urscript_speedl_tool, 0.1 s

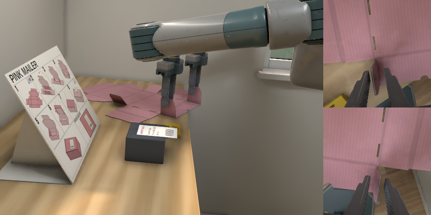R 172 422 1536, 1 100 0, 50 0 86, 30. L 54 422 1335, 0 100 0, 51 0 86, 30. Base. Camera 475, 2 31 95, 100 -8 0

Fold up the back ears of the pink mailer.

speedl(in_tool([-0.001, 0.002, -0.005, 0.00, 0.00, 0.00]), a=5) # right
rq_move(195) # right
speedl(in_tool([0.000, 0.000, 0.000, 0.01, -0.02, 0.00]), a=5) # left
rq_move(194) # left
set_base([0.000, 0.000, 0.00])
